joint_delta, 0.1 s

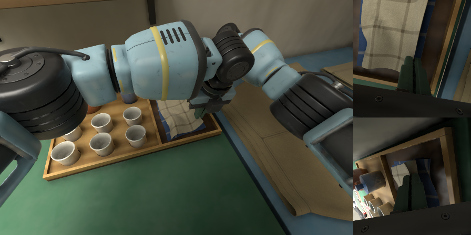R joints 113 7 -59 25 102 -77 3, 728 -63 828, 6 72 -70, 14 -70 -70, 2. L joints 128 -10 -94 67 82 -92 88, 542 -100 834, 20 14 -97, 19 -98 -10, 2. Torso joints 296. Base. Head -5 49. Camera 225 -7 1193, 65 -5 -76, -8 -100 0

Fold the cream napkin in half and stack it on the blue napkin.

R509503503514497494518501 L513501508504503487500501 B500500500 E500500
